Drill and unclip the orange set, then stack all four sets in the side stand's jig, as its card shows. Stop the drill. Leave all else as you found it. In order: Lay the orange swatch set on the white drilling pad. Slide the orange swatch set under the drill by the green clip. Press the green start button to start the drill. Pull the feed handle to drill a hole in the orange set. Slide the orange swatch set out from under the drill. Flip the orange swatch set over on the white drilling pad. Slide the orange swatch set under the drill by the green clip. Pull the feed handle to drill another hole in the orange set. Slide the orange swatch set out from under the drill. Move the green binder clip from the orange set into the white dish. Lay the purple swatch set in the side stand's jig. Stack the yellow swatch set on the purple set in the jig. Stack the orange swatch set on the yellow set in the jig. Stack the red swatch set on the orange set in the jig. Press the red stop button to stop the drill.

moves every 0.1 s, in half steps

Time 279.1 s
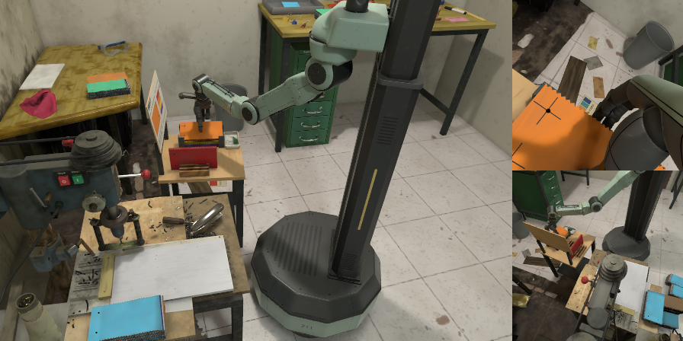C538 R441751651503596471489529595067t519513648i530599650m509600650r487549579e508686579

hold
hold
hold
hold
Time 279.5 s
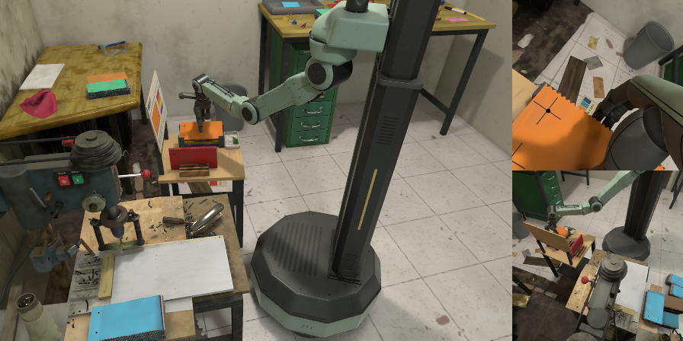C538 R441751651503596471489529595067t519513648i530599650m509600650r487549579e508686579

hold
hold
hold
hold
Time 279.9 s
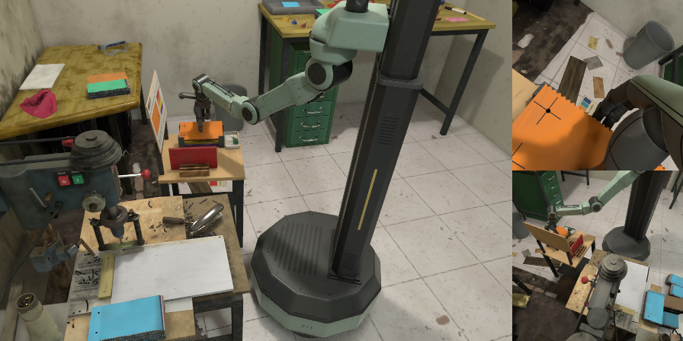C538 R441751651503596471489529595067t519513648i530599650m509600650r487549579e508686579

hold
hold
hold
R501474502t500499500i500501500
